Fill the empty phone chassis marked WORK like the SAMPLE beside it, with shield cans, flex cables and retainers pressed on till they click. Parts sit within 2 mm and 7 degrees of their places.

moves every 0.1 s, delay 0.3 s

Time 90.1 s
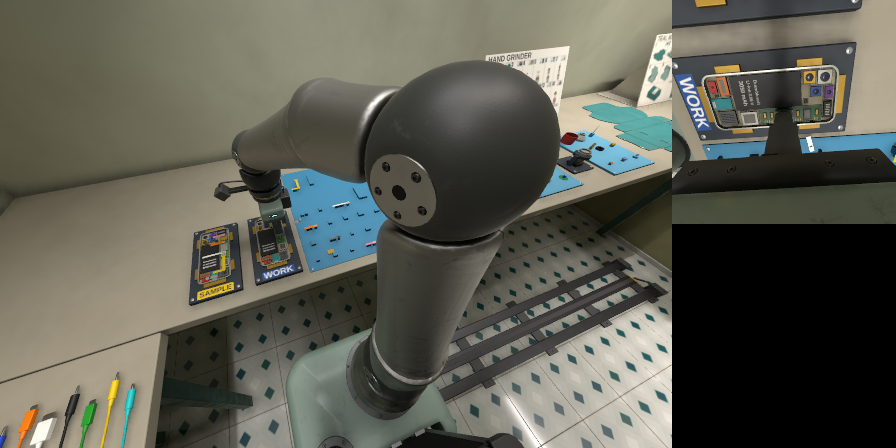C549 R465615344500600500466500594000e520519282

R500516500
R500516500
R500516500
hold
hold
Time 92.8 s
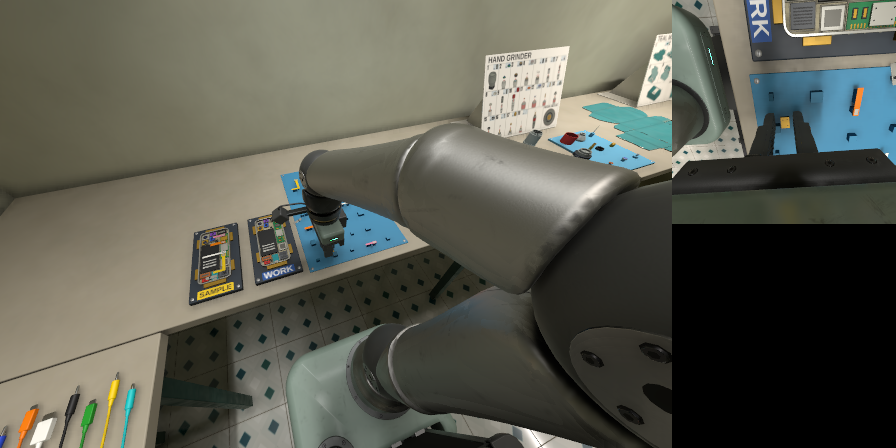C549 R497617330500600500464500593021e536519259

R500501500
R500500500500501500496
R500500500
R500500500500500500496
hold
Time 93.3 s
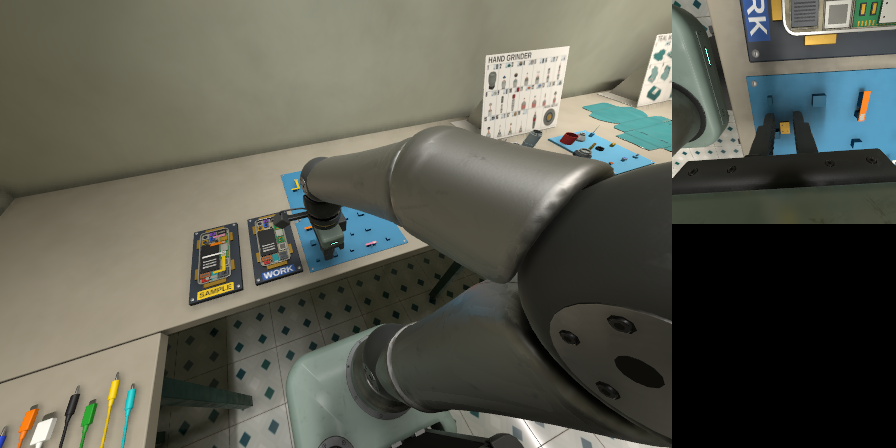C549 R497620330500600500464500593021e536518260

R500500500500500500496
hold
R500500500500500500497
hold
hold
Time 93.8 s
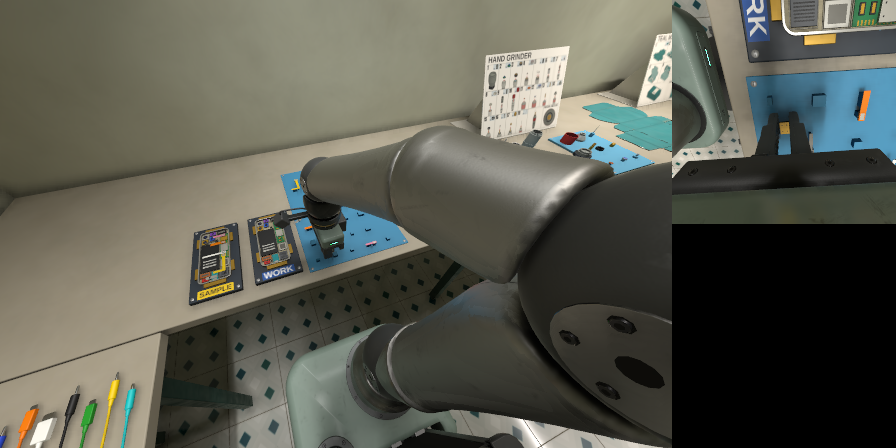C549 R497620330500600500464500593012e536518260

hold
R500493500
R499486500
R494486503
R486489508
R472491515
R460492521500501500500
R454496525500502500500
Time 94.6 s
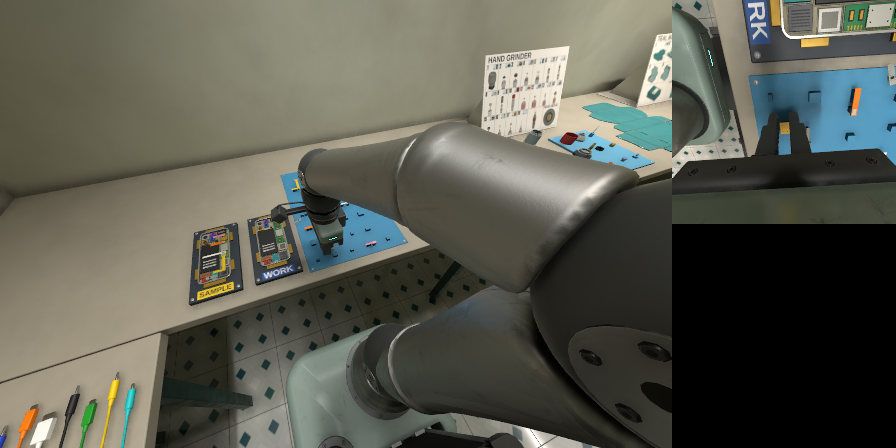C549 R496615331500600500464500593012e536519259

R454500526
R454503526500501500500
R456506523
R468507517500501501500
R481507510
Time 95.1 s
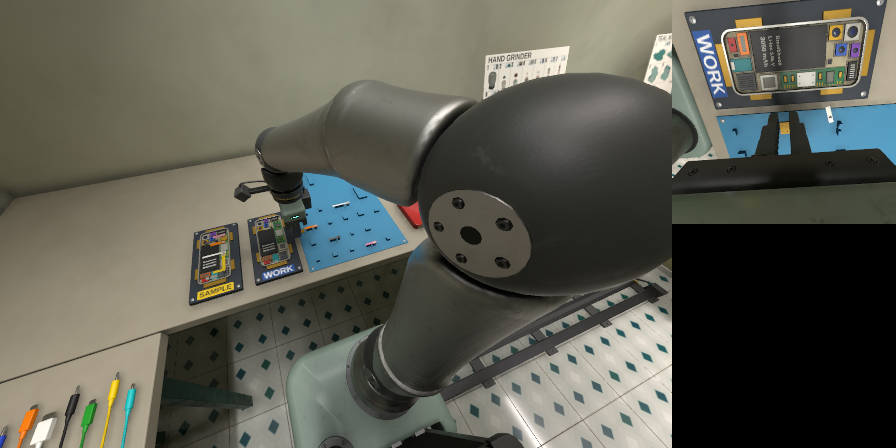C549 R475612342501600500466500594012e525518276

R492504505
hold
hold
hold
hold
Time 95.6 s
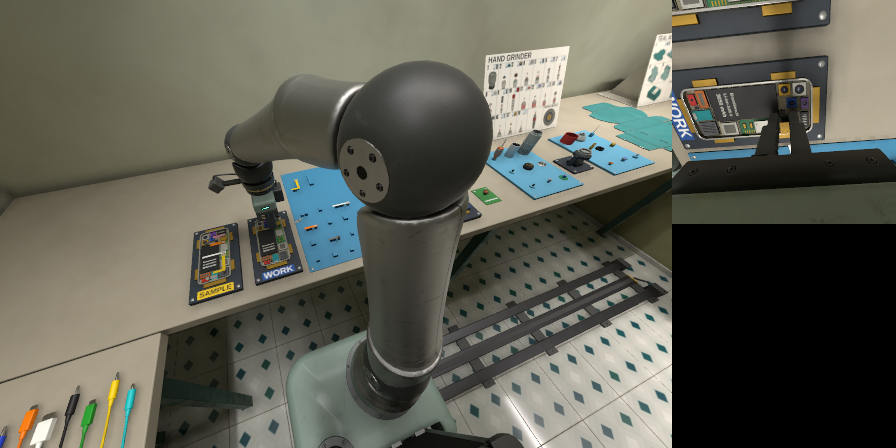C549 R460615350500600499467501594012e516520288

R500502500
R499504500
hold
hold
hold
R500500500500500500510
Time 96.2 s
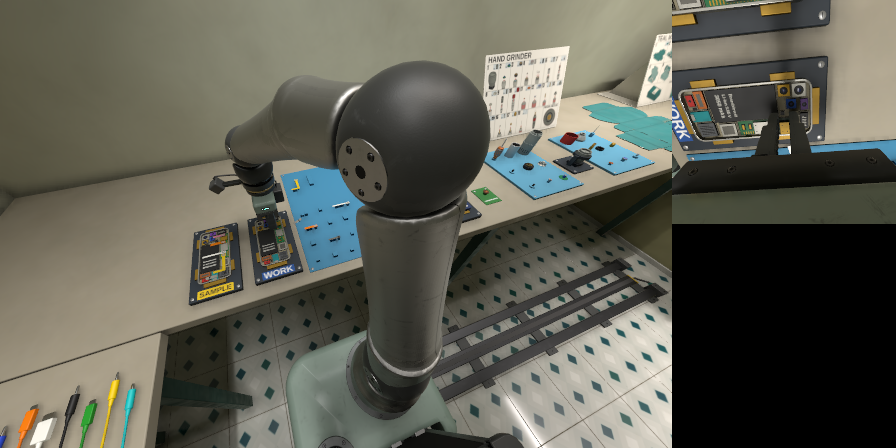C549 R460616350500600499467500594012e515521289

R500500500500500500504
hold
hold
hold
hold
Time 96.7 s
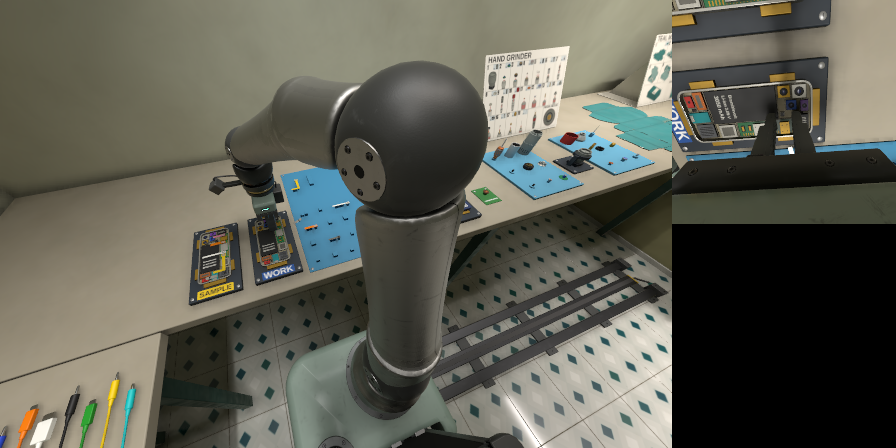C549 R460616350500600499467500594016e515521289

R500498500
R501496500
R506497502
R510499503
R507500502
hold
R500500500
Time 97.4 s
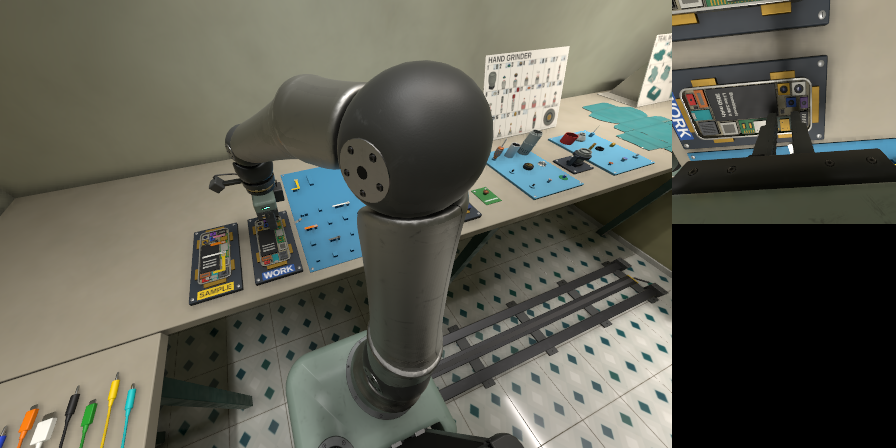C549 R461615350500600500467500594016e516520288

R500500500501500500484
hold
hold
R500500500
R500502500
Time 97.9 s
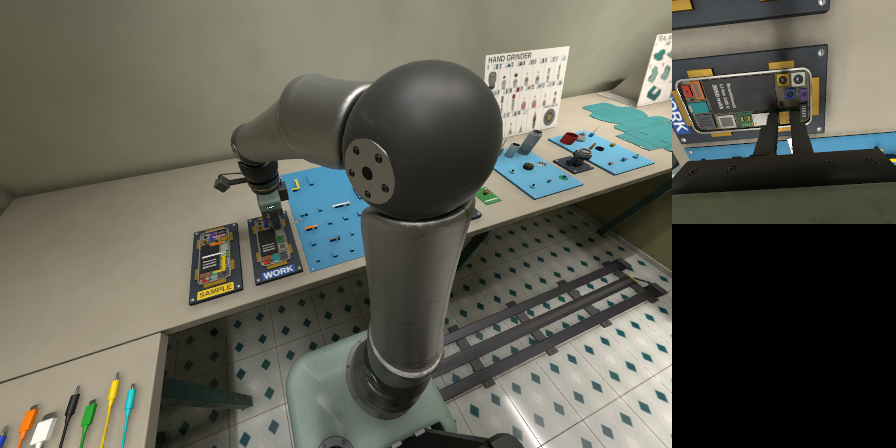C549 R463615351500600500467500595000e517520288

R500505500
R500509500
R500514500
R500517500
R500517500499500499500
hold
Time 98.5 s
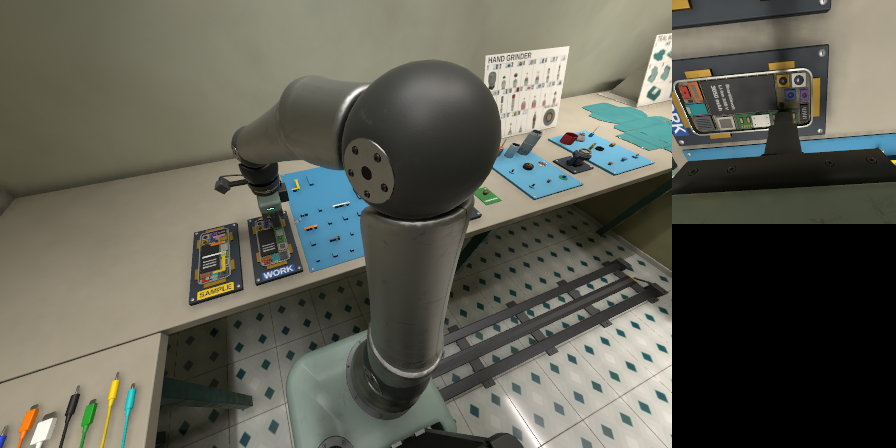C549 R463616351500600501467499594000e516520288

hold
R500506500
R501496499499500499510
R507491499500500500506
R515489500
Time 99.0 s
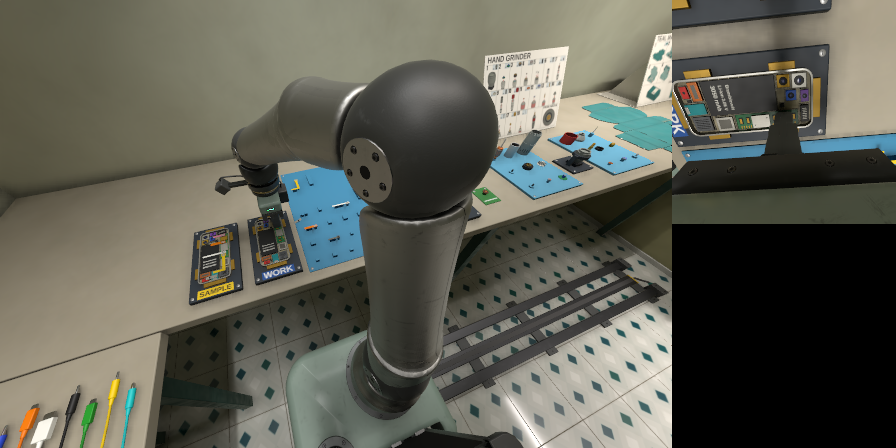C548 R462616351500600501467499594000e516520289

R528491501500500500507
R539494501500500500511
R545499500
R543504500
R532508500
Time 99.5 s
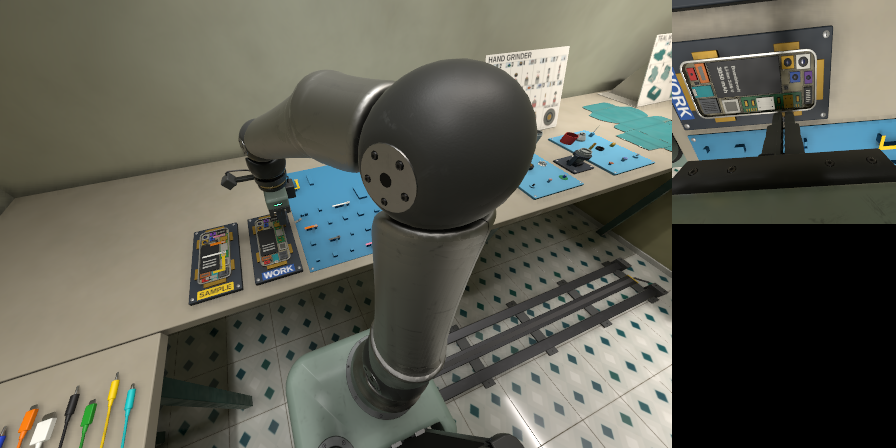C549 R470612351500600500467500594002e520519284

R519510500
R509507501500499499500
hold
hold
hold
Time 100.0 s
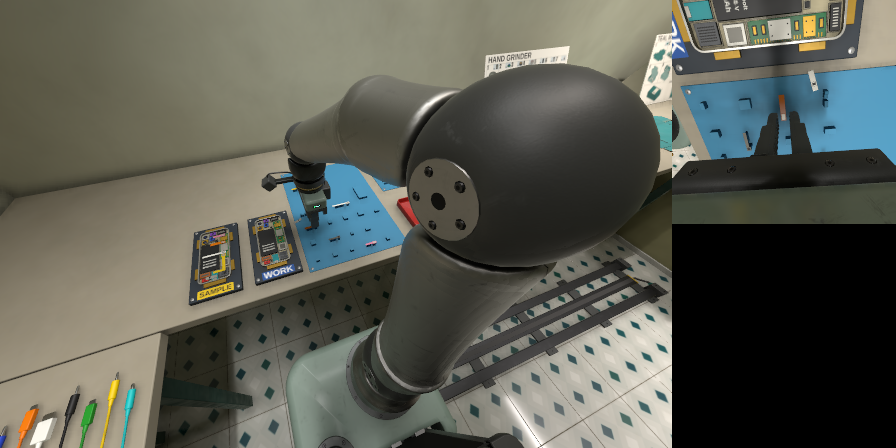C549 R489615351500600500467500595013e526518277

R499505500
R499509500
hold
R500502500
R500500500499500500496
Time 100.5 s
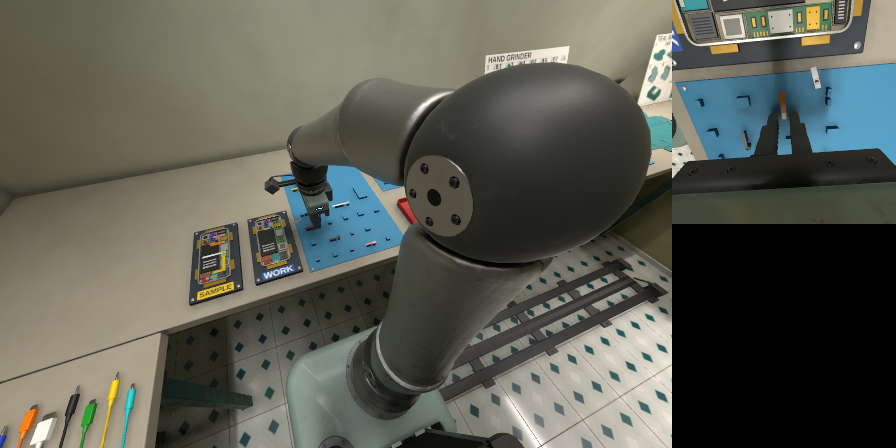C549 R489617351501600500466500594013e526518278

hold
R500500500500500500497
hold
hold
hold
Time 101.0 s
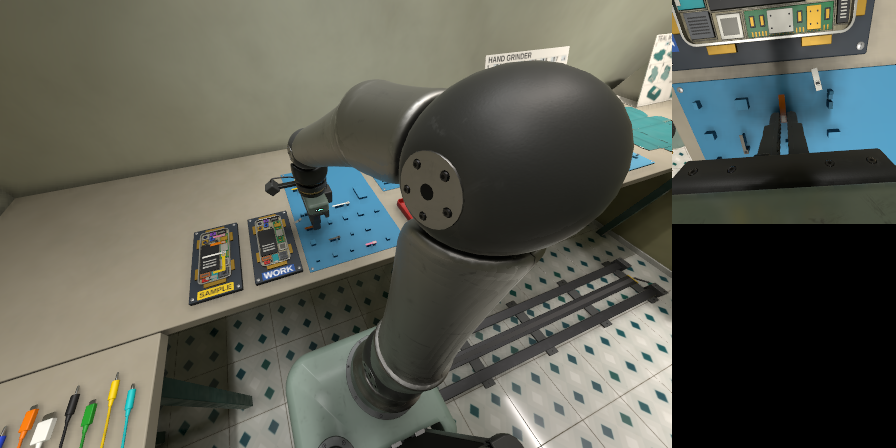C549 R489618351501600500466501594007e525518279

R500497500
R499494500
R494491499
R486489498
R473490497
R463493496
R457498495500501501500
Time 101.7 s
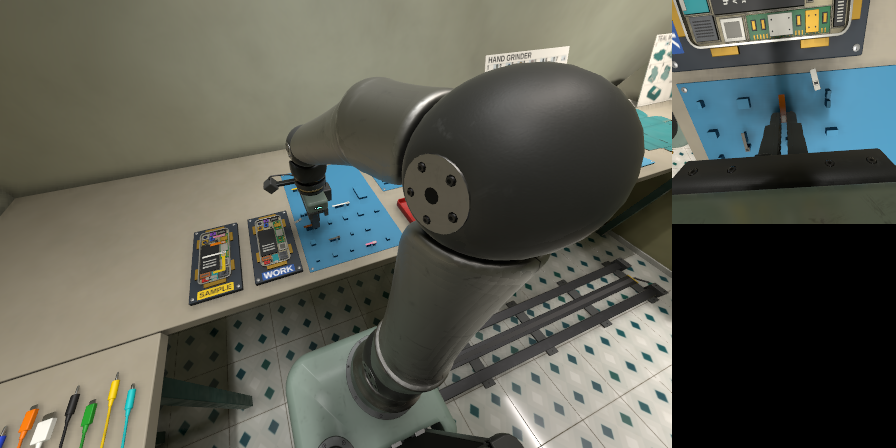C549 R488615351501600500466500594007e525518278

R459504495
R469507497
R481508498
R491505499
hold
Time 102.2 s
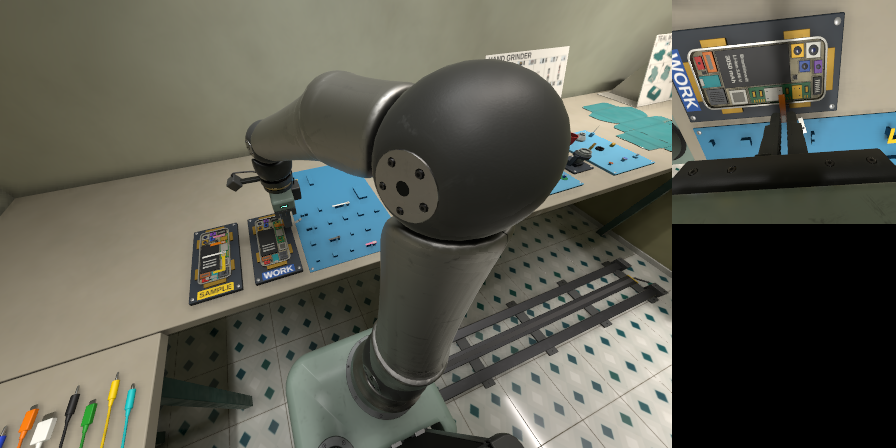C549 R469613349500600500467500595007e520519283

hold
hold
R501502500
R501503500
R500502500
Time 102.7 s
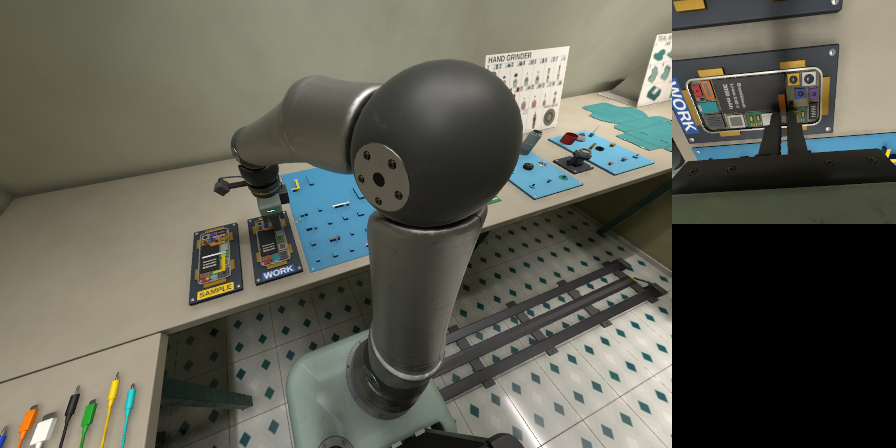C549 R464615348500600500467500594007e518520286

hold
hold
R500500500500500500504
hold
hold
hold
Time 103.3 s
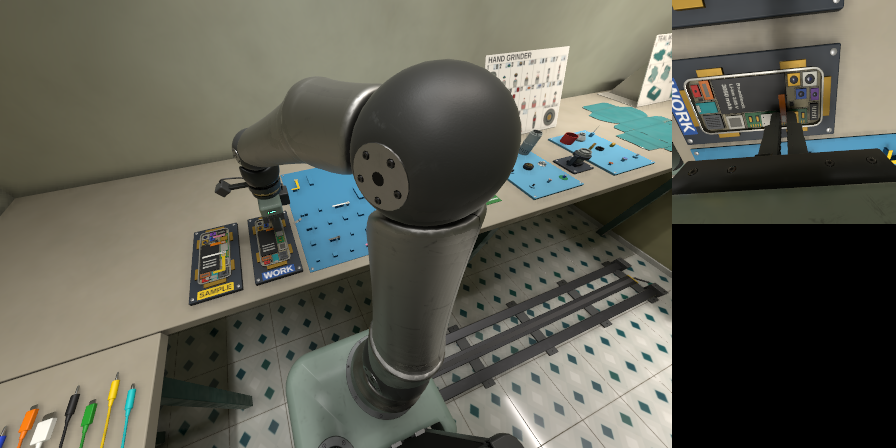C549 R464616348500600500467500594007e518520286

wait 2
R500498500
R500497500
R499498500
R498499500
hold
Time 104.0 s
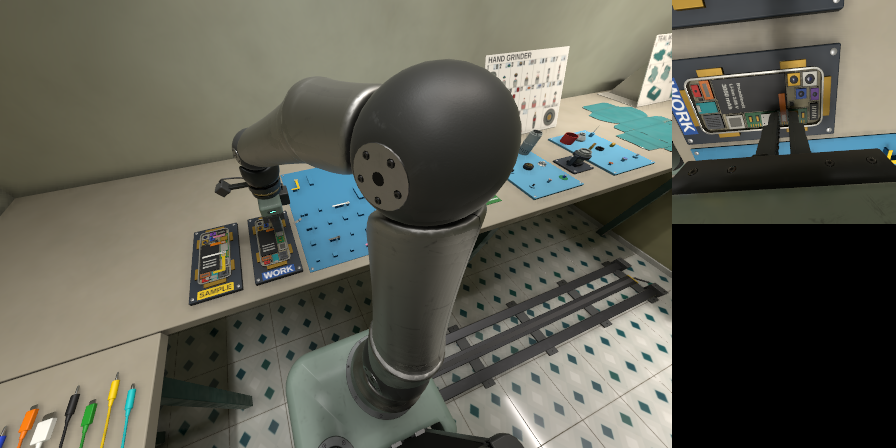C549 R464616348500600500467500594011e518520286

hold
R500500500500500499489
hold
R500500500500500500500
hold
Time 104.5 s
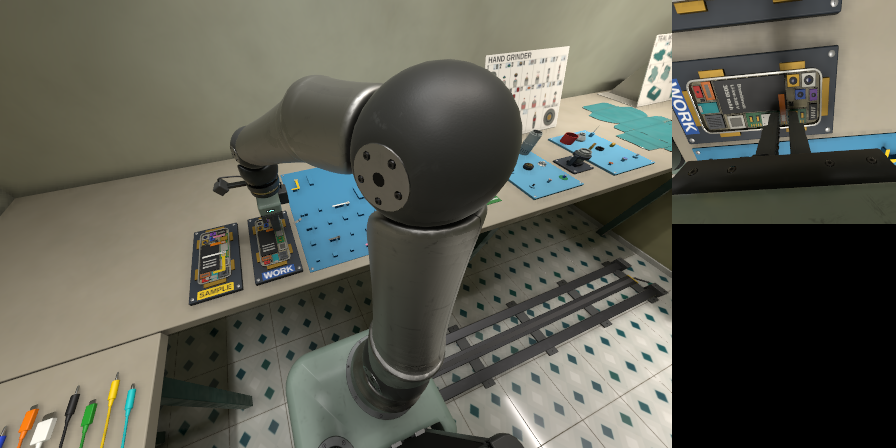C549 R463615348500600500467500594011e518520286

R500501500
R500504500
R500507500
R500511500
R500516500
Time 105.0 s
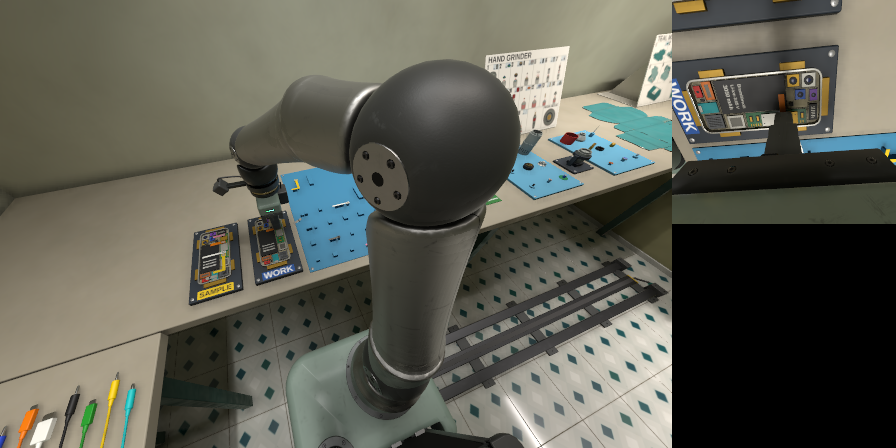C549 R463615348500600500467500595000e518520286

R500517500
hold
hold
R500506500
R501496500
R507492499
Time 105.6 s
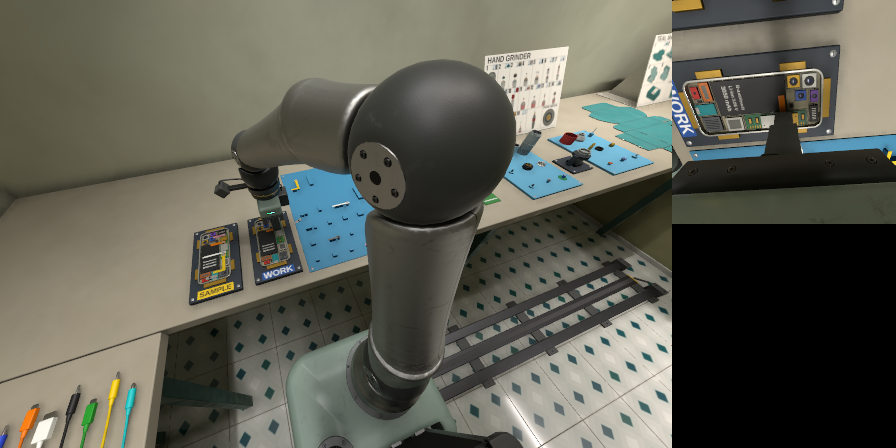C548 R463616348499600501467499594000e517520287

R516491497501500500510
R531493495501500500507
R544494493501500500500
R551495491502500500506
R553496490502501500508
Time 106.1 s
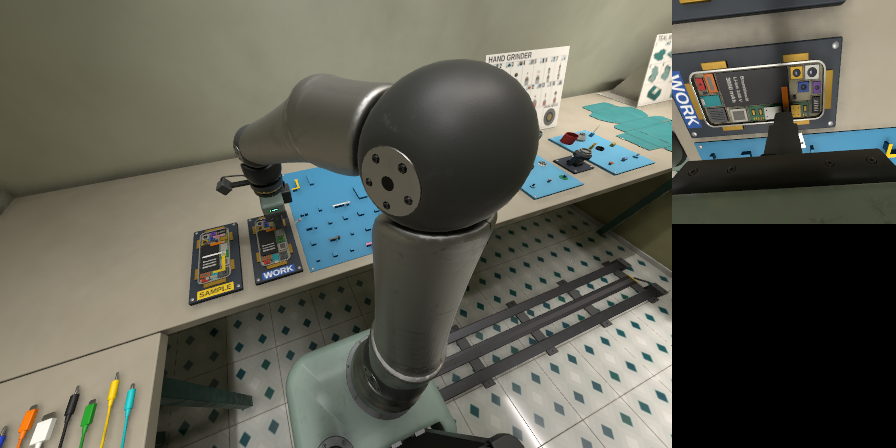C549 R466614348500600500467500594000e520519283

R553498491502501500500
R553500491
R553501491501500499500
R552502491502500499500
R551504491
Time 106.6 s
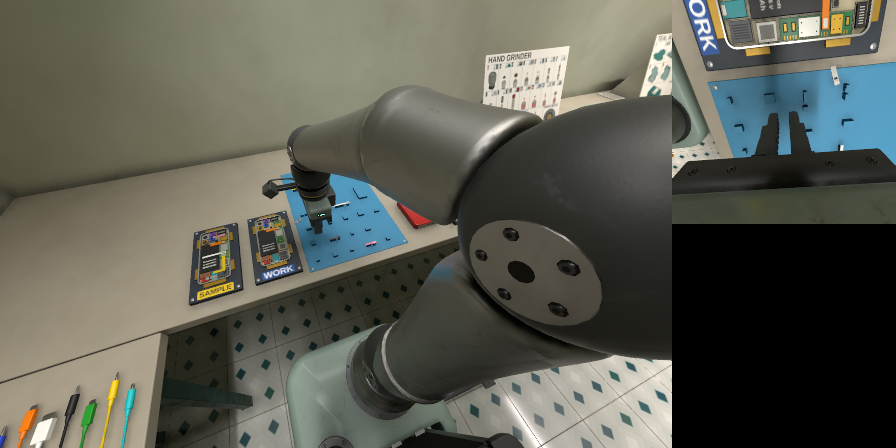C549 R494611343499600504468496595012e532518266

R548506492502500499500
R536507495
R522507496
R510505499
hold
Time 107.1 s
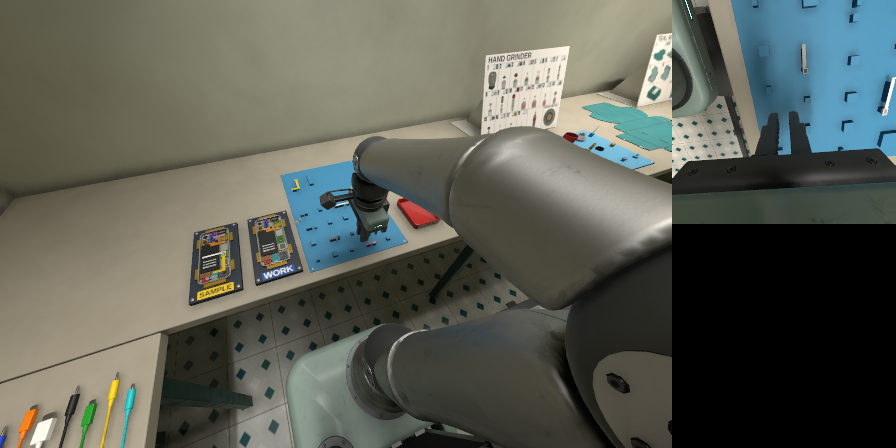C549 R520613338500600506468494595012e538520252

hold
hold
R499504500499500501500
R499509501497499501500
R500507501
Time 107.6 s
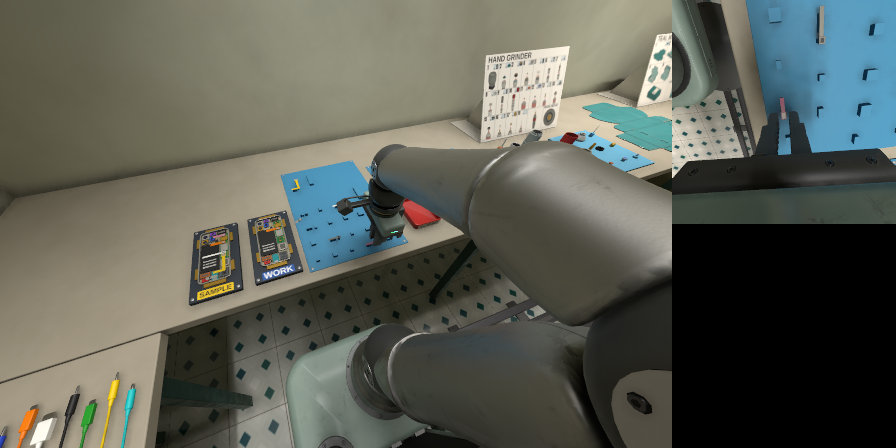C549 R528615337500600507468493594012e539520251

R500502500
hold
R500500500500500500497
hold
R500500500500500500497
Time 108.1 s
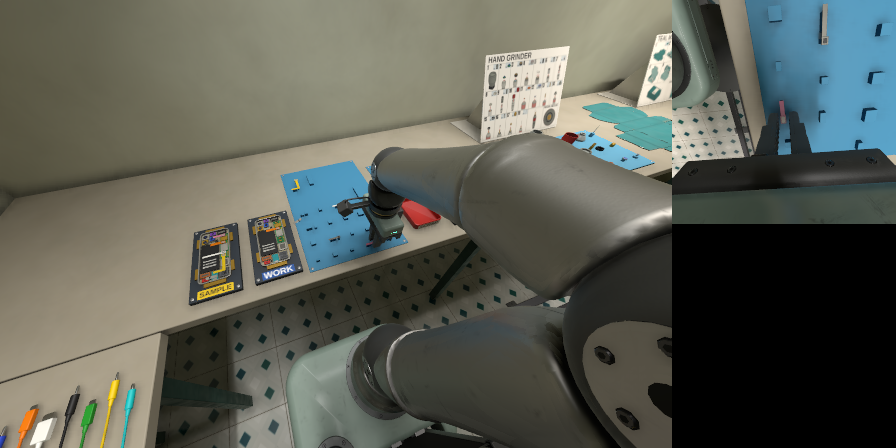C549 R528617337499600505467495594012e538520254

hold
hold
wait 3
R500497500
R499494500
R492492502
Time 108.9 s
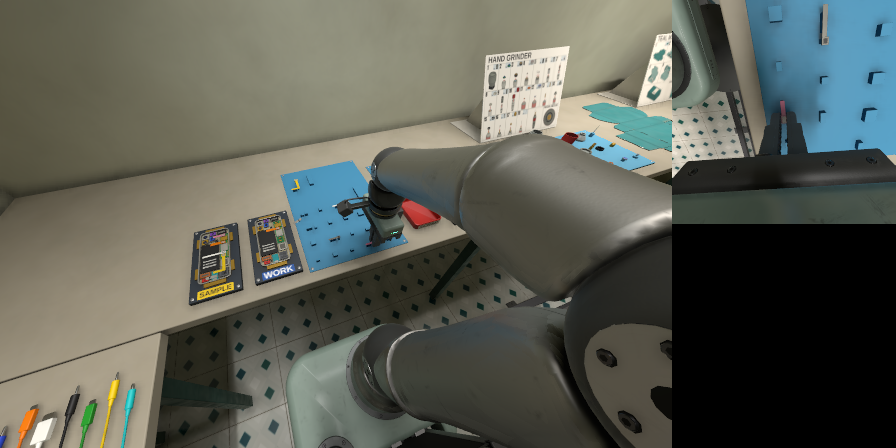C549 R528617337500600505467495594007e538520254

R483492505
R469493508499500500500
R455493511
R447495513499500500500
R446497513499500500500
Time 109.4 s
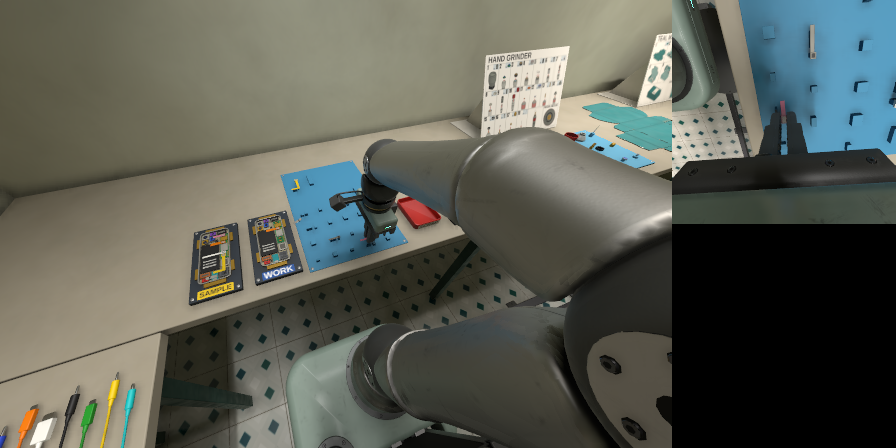C549 R522614339500600505467496594007e538520254

R445499514
R445499514499500501500
R445501514498500501500
R446503514
R447504513499499500500
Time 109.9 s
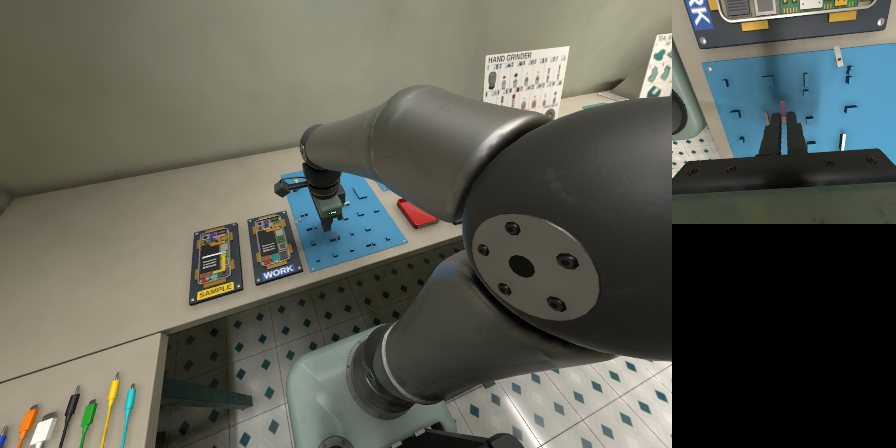C549 R493612346500600503467498594007e531518268

R451505512
R464506509
R478506505
R490503503
hold
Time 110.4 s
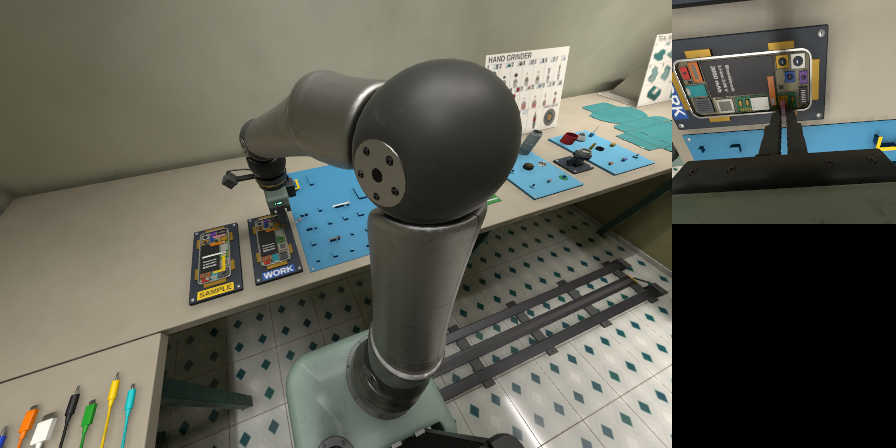C549 R465614353501600500466500594007e518520286

hold
hold
R501501499
hold
R500502499
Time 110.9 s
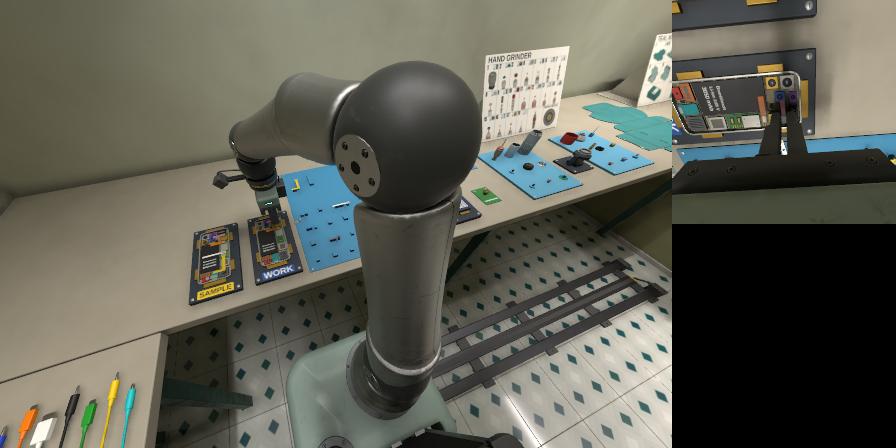C549 R461615354500600500467500594007e515521290

R500503500499500500500
hold
hold
hold
R500500500500500500504
